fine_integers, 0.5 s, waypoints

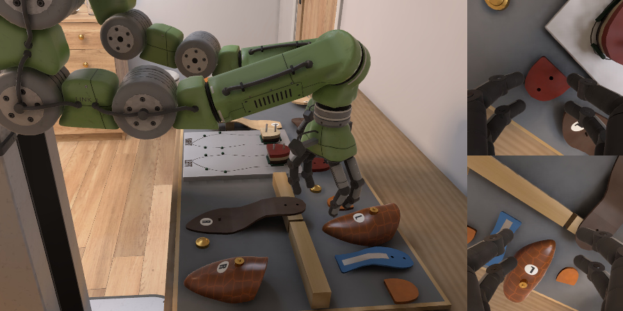R 513 -200 124, 0 0 -100, -58 82 0, 69, tips 19 -43 147, 18 43 147, -18 43 147, -18 -43 146. L 594 98 53, 0 0 -100, -69 72 0, 47, tips 19 31 147, 18 -31 147, -18 -31 147, -18 32 146. Base. Camera 300 -845 565, 7 87 -48, 100 -7 1
51266,-19952,12390,9496,-29935,-35,6930,1879,-4259,14695,1842,4271,14654,-1842,4251,14663,-1842,-4271,14644,59388,9818,5300,11667,-29133,-14,4667,1859,3136,14662,1842,-3132,14664,-1842,-3114,14654,-1842,3155,14629,0,0,0

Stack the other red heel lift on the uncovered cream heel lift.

51244,-19939,12406,9495,-29936,-34,6919,1878,-4274,14695,1842,4266,14652,-1842,4285,14664,-1842,-4259,14645,59511,9914,2930,11676,-29133,-8,4669,1859,3080,14661,1842,-3082,14670,-1842,-3172,14622,-1842,3104,14635,10,-3,0
